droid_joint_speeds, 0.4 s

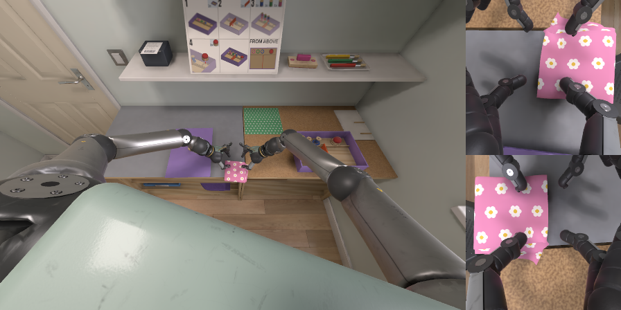R joints 56 2 -81 42 -52 6 96, 560 110 42, -6 59 -81, 93 33 16, 44, tips 0 -31 145, 23 99 133, 0 30 146, -23 98 133. L joints 39 52 -74 89 -32 -6 123, 534 194 41, 31 -49 -81, -93 -33 -16, 44, tips 0 31 145, 23 -98 133, 0 -30 147, -23 -99 132. Torso joints 887. Base. Head 19 57. Camera 122 25 799, 51 17 -84, 32 -95 0

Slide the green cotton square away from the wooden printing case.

[0.04, -0.09, -0.03, -0.17, 0.12, 0.05, -0.12, 0.64, 0.000, 0.000, 0.000, 0.000, -0.003, 0.001, 0.000, 0.000, 0.000, 0.000, -0.005, 0.005, 0.03, -0.02, 0.02, -0.07, 0.07, -0.04, -0.12, 0.64, 0.000, 0.000, 0.000, 0.000, 0.002, 0.002, 0.000, 0.000, 0.000, 0.000, -0.002, 0.000, 0.000, 0.000, 0.000, 0.000, 0.00, 0.00]
